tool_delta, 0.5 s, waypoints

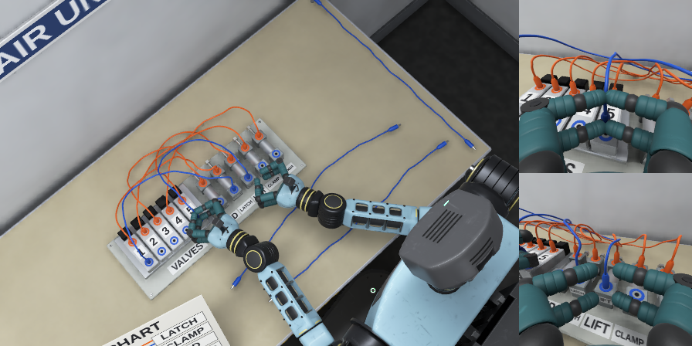R -81 1607 546, -86 17 48, 49 0 87, 13, tips 19 -15 109, 19 15 109, -19 14 109, -19 -15 109. L -240 1603 450, -79 23 57, 58 0 81, 0, tips 19 7 109, 19 -6 109, -19 -7 107, -19 6 107. Base. Camera 1703, -4 94 33, 100 4 0

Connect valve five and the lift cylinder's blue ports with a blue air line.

R500500500500500500499t500500500i500500500m500500500r500499500 L492501504500494501500t500496498i500505497m500501499r500498499 B500500500
